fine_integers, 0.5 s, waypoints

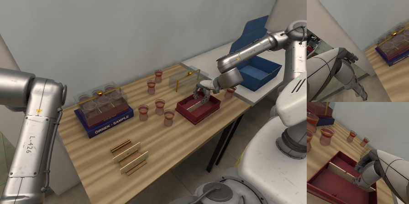R 479 -249 82, 7 1 -100, 100 -6 7, 22, tips 15 32 134, 25 70 136, 7 70 135, -11 43 71. L 623 461 275, 0 0 -100, -100 0 0, 104, tips 9 10 133, 25 -112 135, 6 -113 135, -11 -113 131. Base. Camera 99 445 700, 56 -50 -66, -66 -75 2
47860,-24860,8178,22550,21230,859,2168,1543,3170,13440,2531,6962,13557,727,6955,13526,-1102,4319,7095,62255,46066,27489,22202,-22192,-39,10370,876,997,13307,2488,-11246,13485,650,-11258,13531,-1132,-11318,13131,0,0,0

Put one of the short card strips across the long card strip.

48079,-16075,13321,22630,21292,664,2594,1505,2948,13435,2532,7172,13561,726,7159,13530,-1104,4318,7104,62274,46126,27458,22211,-22200,-39,10370,876,997,13307,2488,-11246,13485,650,-11258,13531,-1132,-11318,13131,-7,6,5
